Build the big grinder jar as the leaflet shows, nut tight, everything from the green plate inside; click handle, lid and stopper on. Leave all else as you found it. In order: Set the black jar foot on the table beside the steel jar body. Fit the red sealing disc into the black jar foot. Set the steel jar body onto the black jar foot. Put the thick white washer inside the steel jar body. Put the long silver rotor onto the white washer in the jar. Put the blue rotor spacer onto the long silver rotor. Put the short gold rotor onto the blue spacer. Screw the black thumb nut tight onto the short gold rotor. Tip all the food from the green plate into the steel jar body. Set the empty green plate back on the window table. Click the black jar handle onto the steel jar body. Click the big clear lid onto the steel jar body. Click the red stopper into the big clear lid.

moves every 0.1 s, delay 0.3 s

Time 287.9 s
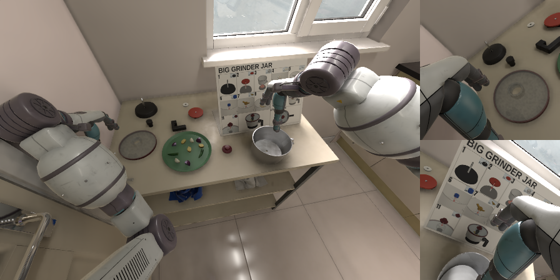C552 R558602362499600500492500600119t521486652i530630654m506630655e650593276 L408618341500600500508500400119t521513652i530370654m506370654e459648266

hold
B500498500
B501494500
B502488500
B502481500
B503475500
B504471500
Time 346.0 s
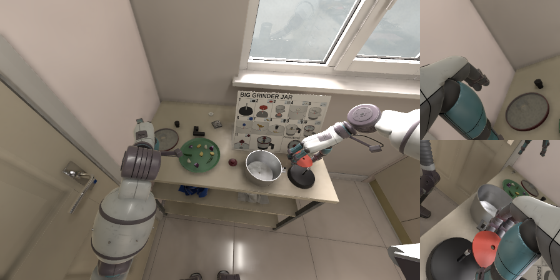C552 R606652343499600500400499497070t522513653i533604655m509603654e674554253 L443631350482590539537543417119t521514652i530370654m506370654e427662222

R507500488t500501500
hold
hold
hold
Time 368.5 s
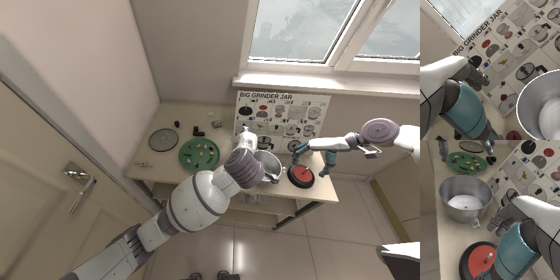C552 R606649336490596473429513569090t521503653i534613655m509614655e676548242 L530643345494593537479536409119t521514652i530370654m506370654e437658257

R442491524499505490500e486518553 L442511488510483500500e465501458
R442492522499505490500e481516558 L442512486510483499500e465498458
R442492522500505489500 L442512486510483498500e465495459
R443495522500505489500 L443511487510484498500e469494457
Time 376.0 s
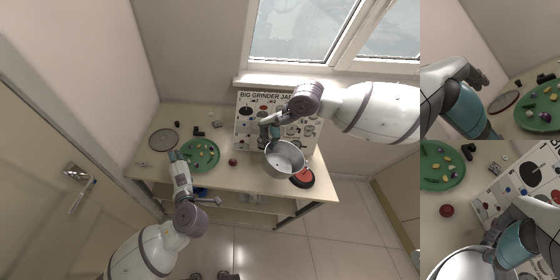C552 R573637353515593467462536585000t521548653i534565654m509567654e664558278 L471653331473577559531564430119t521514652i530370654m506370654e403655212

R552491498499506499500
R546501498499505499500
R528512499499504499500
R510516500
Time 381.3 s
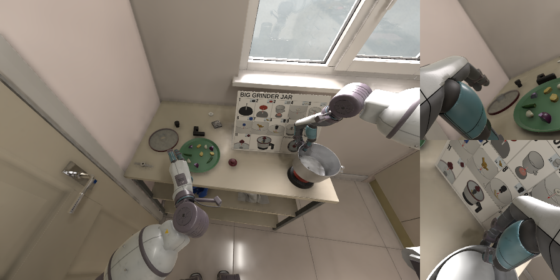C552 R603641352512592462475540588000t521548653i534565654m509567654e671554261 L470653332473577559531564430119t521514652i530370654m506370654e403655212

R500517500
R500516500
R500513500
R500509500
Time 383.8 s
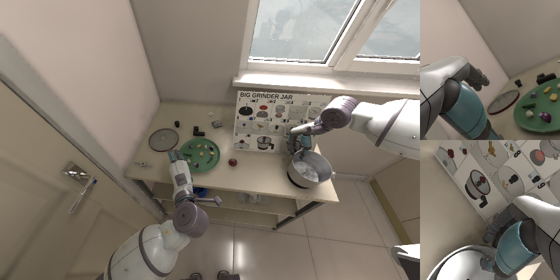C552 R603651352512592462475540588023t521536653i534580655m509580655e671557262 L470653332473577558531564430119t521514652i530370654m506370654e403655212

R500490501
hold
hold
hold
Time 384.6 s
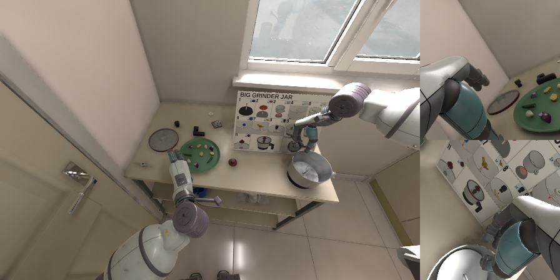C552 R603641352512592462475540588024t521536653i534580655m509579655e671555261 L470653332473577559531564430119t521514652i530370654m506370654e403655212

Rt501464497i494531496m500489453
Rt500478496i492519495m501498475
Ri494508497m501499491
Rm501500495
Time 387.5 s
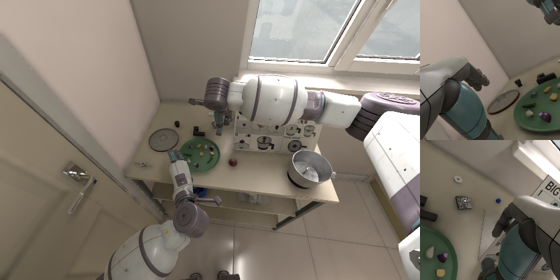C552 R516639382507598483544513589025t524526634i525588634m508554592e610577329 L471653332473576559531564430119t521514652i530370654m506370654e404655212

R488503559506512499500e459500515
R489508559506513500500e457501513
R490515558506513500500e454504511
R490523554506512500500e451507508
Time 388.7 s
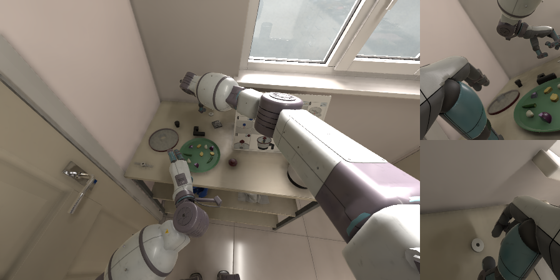C552 R501665439501600499584499553025t524526633i525590635m508554593e551586338 L471653332473577558531564430119t521514652i530370654m506370654e404655212

hold
hold
hold
R503507505
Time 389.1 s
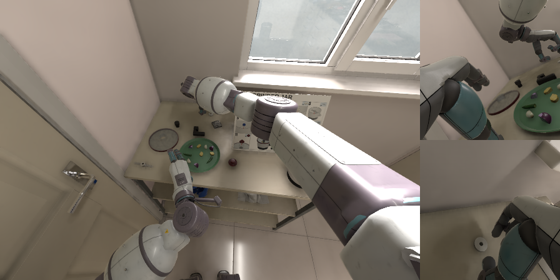C552 R501667439501600501585499552025t524526633i525590635m508554593e550587338 L470653332473577559531564430119t521514652i530370654m506370654e403655213

R506513510
R506516511
R505513510
R503511506
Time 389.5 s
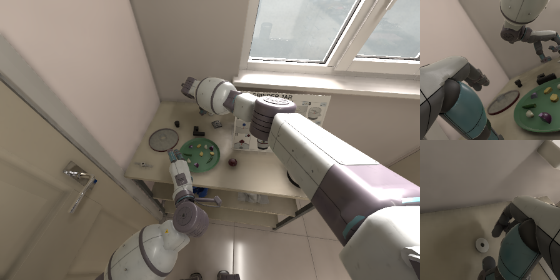C552 R503670441501600500585499552026t524526633i525590635m508554593e547588338 L470653332473577559531564430119t521514652i530370654m506370654e403655213

R503508503
R501505501
hold
hold
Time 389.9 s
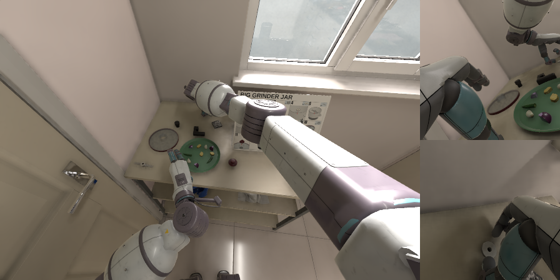C552 R504675444501600500585499552026t524526633i525590635m508554593e542589336 L471653332473577558531564430119t521514652i530370654m506370654e403655212

hold
R500501500
R500503500
R500505500
R500506500
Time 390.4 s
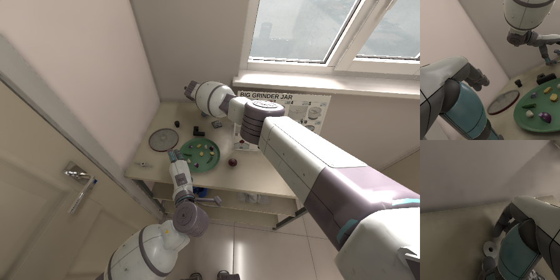C552 R504676444501600501585499552026t524526633i525590635m508554593e542590336 L470653332473577559531564430119t521514652i530370654m506370654e403655213

R500500500
hold
hold
hold
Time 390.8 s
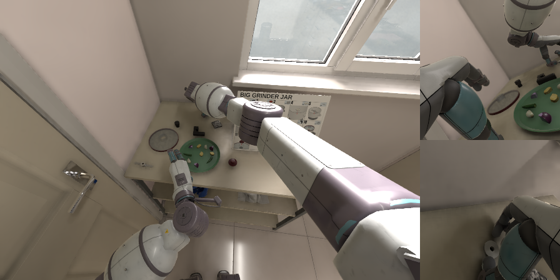C552 R504677444501600501585499552025t524526633i525590635m508554593e541590336 L471653332473577559531564430119t521514652i530370654m506370654e403655213

hold
Ri499500500
Ri499499500
Rt500504500i500496500
Ri501495500
Rt500504500i501495500
Rt500503500i501495500
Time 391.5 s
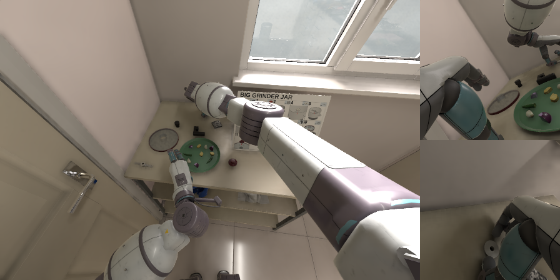C552 R504676444501600501585499552025t524526633i525589635m508554593e541590336 L470653332473577559531564430119t521514652i530370654m506370654e403655213

Ri500495500
Rt500502500i500495500
Rt500503500i500495500
Rt500503500i501495500
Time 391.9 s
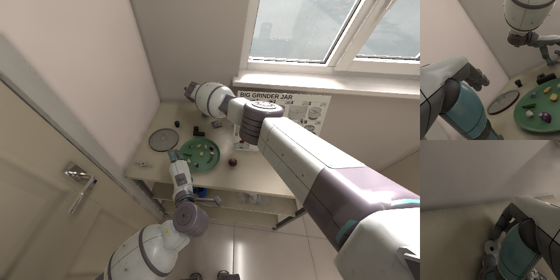C552 R504676444501600501585499552017t524531633i526583635m508554593e541590336 L470653332473577559531564430119t521514652i530370654m506370654e403655213

Rt500499500i500499500
R500501500t500502499i500498498m500500498
Ri500497498m500499496
R499501500t500504499
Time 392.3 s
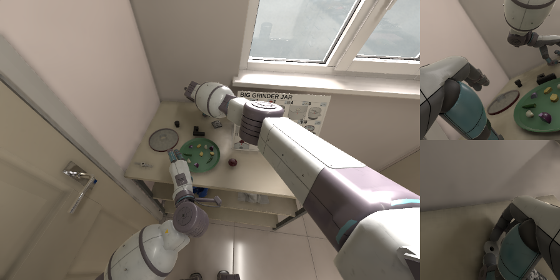C552 R504676444501600501585499552014t524533633i526579636m508554593e541590336 L470653332473577559531564430119t521514652i530370654m506370654e403655213

R500501500i501496499m500500496
Rm500500496
R500502500m500500496
Rm500500496
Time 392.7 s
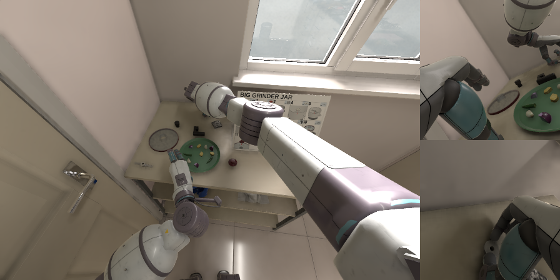C552 R504676444501600501585499552013t524534633i526580635m508554589e541590336 L470653332473577559531564430119t521514652i530370654m506370654e403655213

hold
Rm500501497
hold
hold
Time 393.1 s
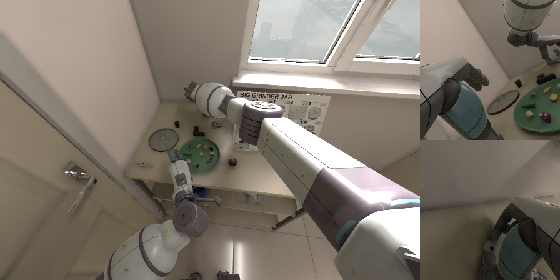C552 R504676444501600501585499552013t524534633i526580635m508554583e541590336 L470653332473577559531564430119t521514652i530370654m506370654e403655213

R500500500
R500497500
R500494500
R501491501
R500490500
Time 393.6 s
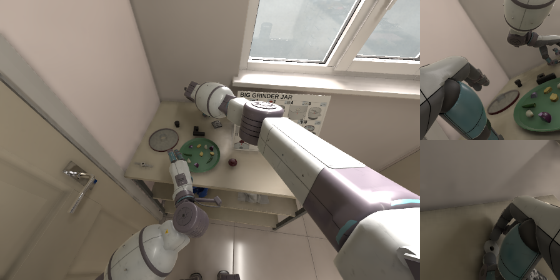C552 R504676444501600501585499552013t524534634i526580636m508555582e542590336 L471653332473577558531564430119t521514652i530370654m506370654e403655212

R499490500
R499493500
hold
hold
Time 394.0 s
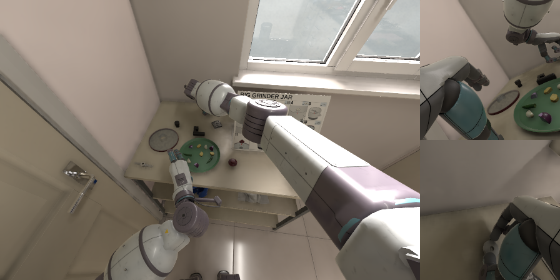C552 R504672444501600501585499552013t524534634i526580636m508555582e544589337 L470653332473576559531564430119t521514652i530370654m506370654e403655213

hold
R502491492500495500500
R504483482500491500500
R507482472500488500500
R507486464500486501500e563498497
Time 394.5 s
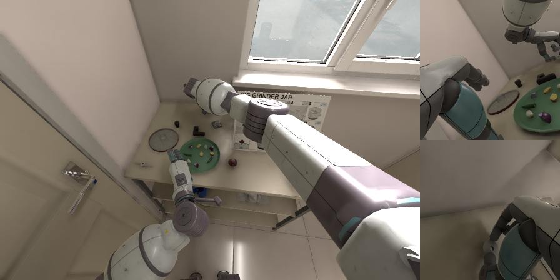C552 R504671444501600501585499553013t524534634i526580636m508555582e549588337 L471653332473577559531564430119t521514652i530370654m506370654e403655212

R508488457499483501500e565496494
R509487450498480500500e567495489
R510488443498479500500e566495485
R512488439498478501500e565493482
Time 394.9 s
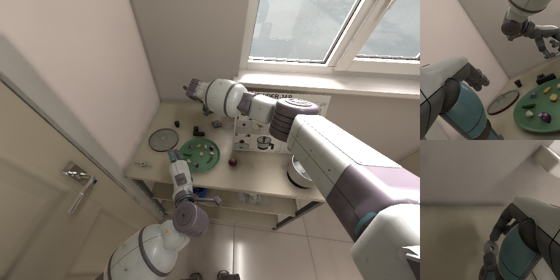C552 R507664431501600502573497568013t524534634i526580636m508555582e576588336 L470653332473577559531564430119t521514652i530370654m506370654e403655213

R512488437498476501500e562491479
R512489435498475501500e558490476
R514490436498476501500e555488474
R518490437499476500500e555486471
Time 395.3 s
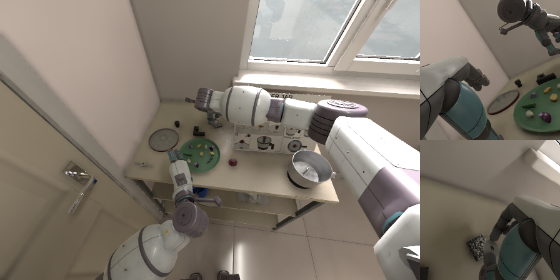C552 R512658406501600502547498588013t524534634i526580636m508555582e604585329 L470653332473577559531564430119t521514652i530370654m506370654e403655212

R523490439499476500500e556484467
R530488443498476501500e558480460
R537488447498476501500e560476453
R544488452498476500500
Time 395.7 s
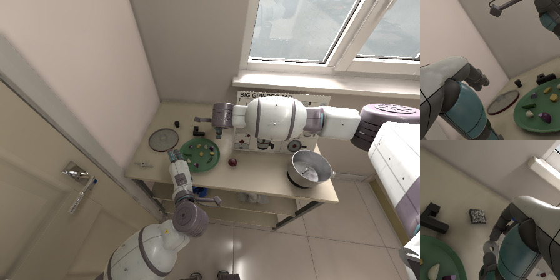C552 R519654379501600503513497599013t524534634i526580636m508555582e628579317 L470653332473577559531564430119t521514652i530370654m506370654e403655212

R550489458498475500500
R555488465498475501500
R557489471499476501500
R556490479499478501500
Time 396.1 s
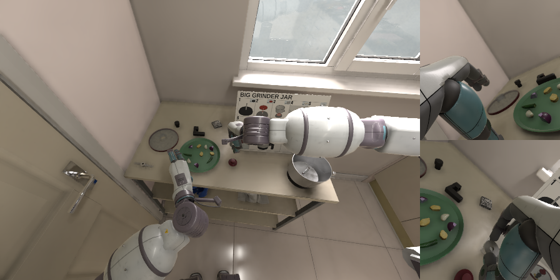C552 R535649358501600502477498597013t524534634i526580636m508555582e653568294 L470653332473577559531564430119t521514652i530370654m506370654e403655212

R554491484499480501500
R550493488499481501500
R545493491499483500500
R543494492499484500500
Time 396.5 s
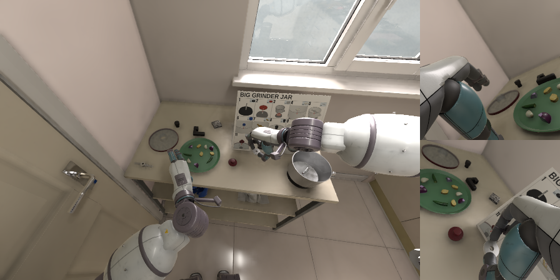C552 R559645347500600502445499584013t524534634i526580636m508555582e670556265 L470653332473577559531564430119t521514652i530370654m506370654e403655213

R543495491499484501500
R544496491499484501500
R544496491499484500500
R546497490500483500500
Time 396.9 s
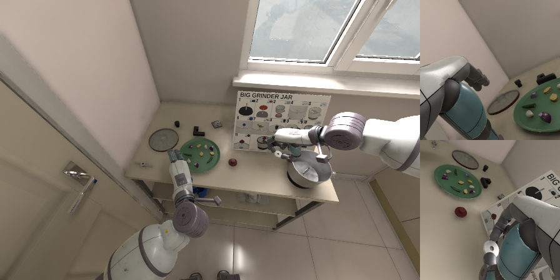C552 R579642342500600501426499567013t524534634i526580636m508555582e675550247 L470653332473577559531564430119t521514652i530370654m506370654e403655212

R550499489500482500500
R545508490499483500500
R531522494499487500500
R517531498499493500500
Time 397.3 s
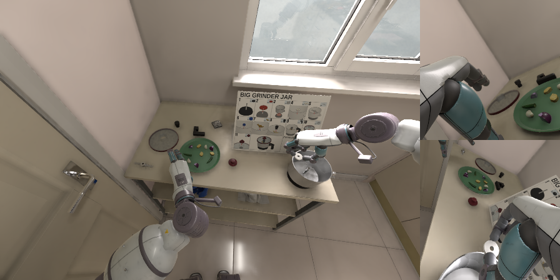C552 R598640338499600502411498546013t524534634i526580636m508555582e677546236 L470653332473577559531564430119t521514652i530370654m506370654e403655213

R507529500499497499500
R501519500
R500508499
hold
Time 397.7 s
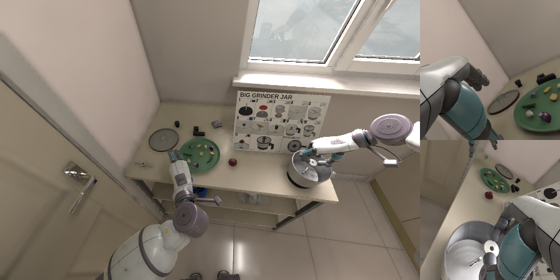C552 R610650335498600501405498532013t524534634i526580636m508555582e676547238 L470653332473577558531564430119t521514652i530370654m506370654e403655212

hold
hold
hold
R501502500
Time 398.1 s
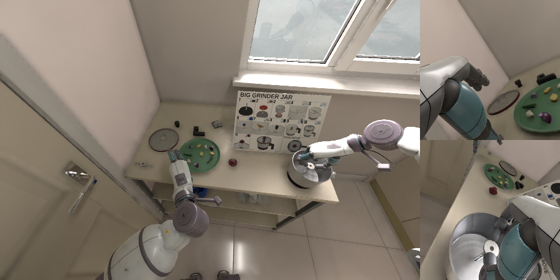C552 R610653335499600501405499531013t524534634i526580636m508555582e676548239 L471653332473576559531564430119t521514652i530370654m506370654e403655213

R501503499500500499500
R502503498500500498500
R501502499
R501503500
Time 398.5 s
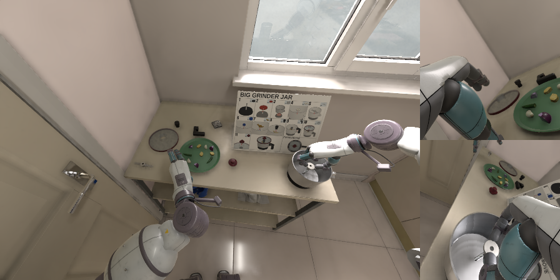C552 R610653335500600501405499531013t524534634i526580636m508555582e676548239 L470653332473577559531564430119t521514652i530370654m506370654e403655212

R500504501
R499504501
R499504501
R500505500
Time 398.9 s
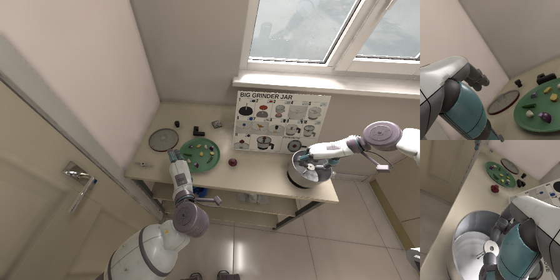C552 R611655335501600501405501531013t524534634i526580636m508555582e676548239 L470653332473577559531564430119t521514652i530370654m506370654e403655213

R500504499
Rt501502499i500496499m500500499
Rt501501499i500497499m500500501
Rm500500502
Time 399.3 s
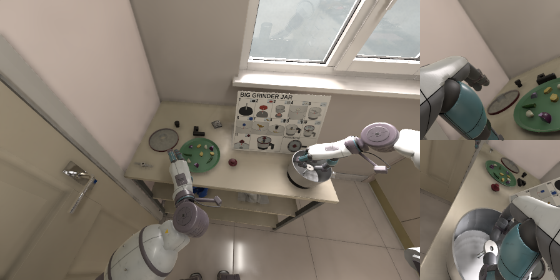C552 R610657335501600501405501531013t524534633i526580636m508555582e676549240 L470653332473577559531564430119t521514652i530370654m506370654e403655212

Rm500500503
R500503500
R500508500
R500509500
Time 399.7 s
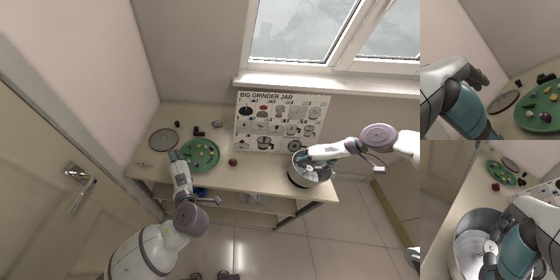C552 R610657335501600501405501531013t525534633i526580636m508555583e676549240 L470653332473577559531564430119t521514652i530370654m506370654e403655212

R501505500
hold
hold
Rm500500501
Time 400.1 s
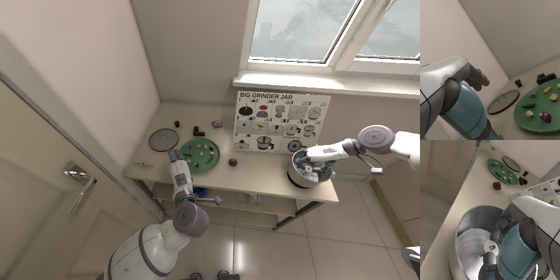C552 R610660335501600500405501531013t525534633i526580636m508555584e676549242 L470653332473577558531564430119t521514652i530370654m506370654e403655212

Ri500499500
Rt500499500i500501500m500500499
Rm500500499
Rt500498500
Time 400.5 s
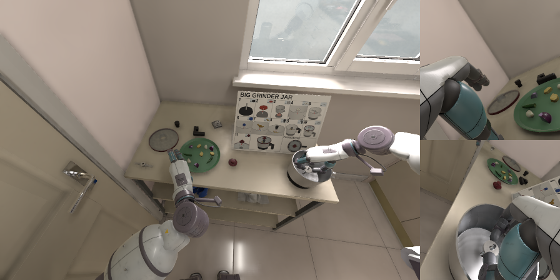C552 R610660335501600501405501531013t525534633i526580636m508555585e676549242 L471653332473577559531564430119t521514652i530370654m506370654e403655213

Rt500496500i500505499m500500503
Rt499496500i499506499m500500506
Rt499498500m500500507
R500499500m500500505
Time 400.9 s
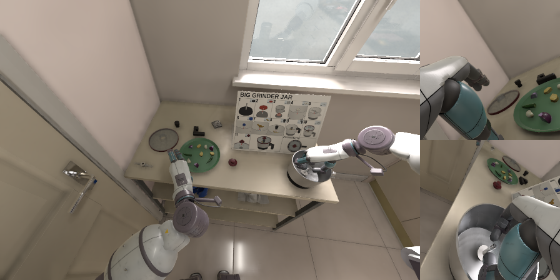C552 R610660335501600501405501531015t525533633i526581636m508555584e676549242 L470653332473577559531564430119t521514652i530370654m506370654e403655213

R500491500m500500503
R500481500
R499473500
R499469499
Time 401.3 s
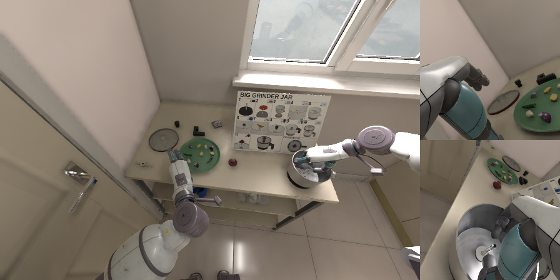C552 R610659335501600501405501531020t524530633i525587635m508555592e676549241 L470653332473577559531564430119t521514652i530370654m506370654e403655212

R500469500
R500473500
R500484500
hold
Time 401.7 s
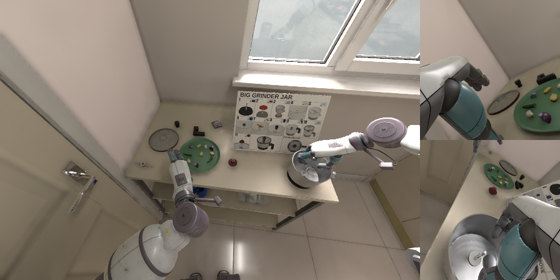C552 R610647335501600501405501531020t524530633i525587635m508555592e677546236 L470653332473576559531564430119t521514652i530370654m506370654e403655213

hold
hold
R500500500
Rt500498504i500503506m500500504
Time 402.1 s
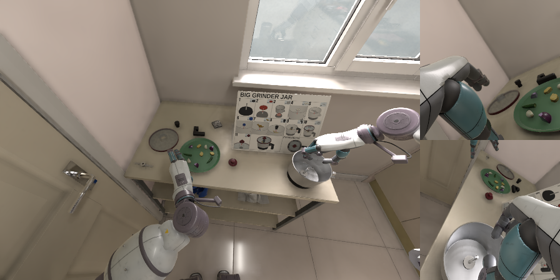C552 R610641335501600501405501531020t524530633i525587635m508555592e677545234 L470653332473577559531564430119t521514652i530370654m506370654e403655213

Rt500488514i501516516m499505524
Rt499472519i503531518m498531551
Rt499467515i505535511m500559554
Rt498470504i507524502m502568534
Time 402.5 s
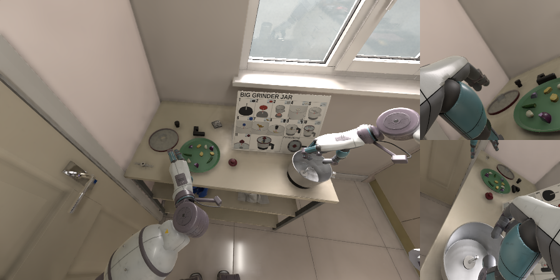C552 R610641335501600501405501531027t524526639i525593643m508554600e677545234 L470653332473577559531564430119t521514652i530370654m506370654e403655213

Rt498483499i506510499m502539511
Rt499491498i504503499m501522500
Ri502504499
Rt500499500
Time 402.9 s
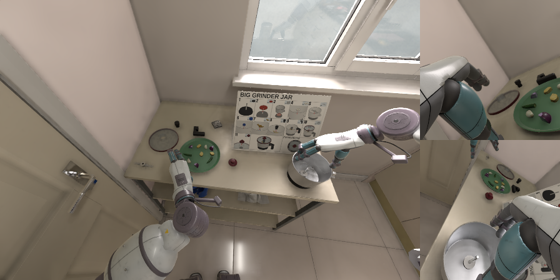C552 R610641335501600501405501531114t522489652i532626655m509622655e677545234 L470653332473577559531564430119t521514652i530370654m506370654e403655213

hold
hold
Le509503489
Le520507477
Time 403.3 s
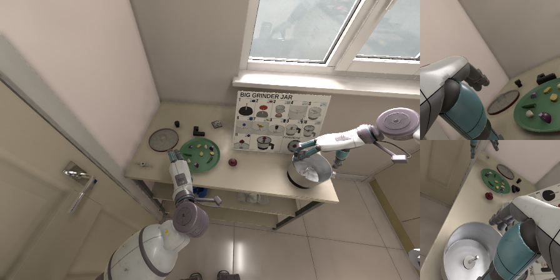C552 R610641335501600501405501531119t522486652i534630654m509630654e677545234 L470653332473577559531564430119t521514652i530370654m506370654e403655213

Le526508472
Le528507472
Le529505472
Le523503478
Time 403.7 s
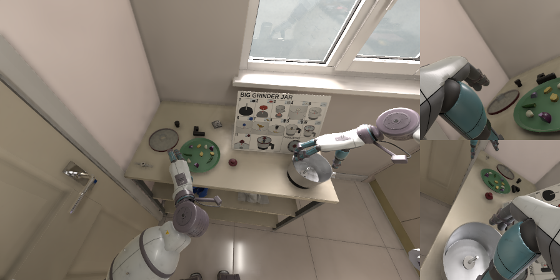C552 R610641335501600501405501531119t522486652i534630654m509630654e677545234 L471653332473577558532564430119t521514652i530370654m506370654e410657205

L499500500
hold
hold
hold
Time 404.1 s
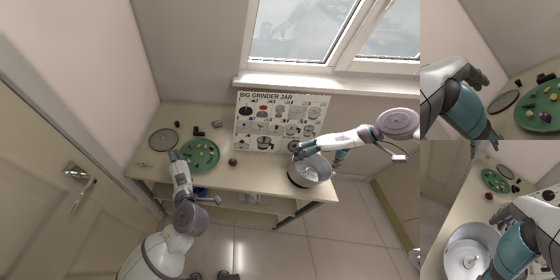C552 R610641335501600501405501531119t522486652i534630654m509630654e677545235 L470653332473577558531564430119t521514652i530370654m506370654e419659197

hold
R486495502500496500500t500502501i500496501m500497501 L498499490497499498500
R469490504500491500500t500505501i500492501m500493500 L495502479494499497500
R453492505499488500500t500508501i500490500m500491500 L492515470491499495500
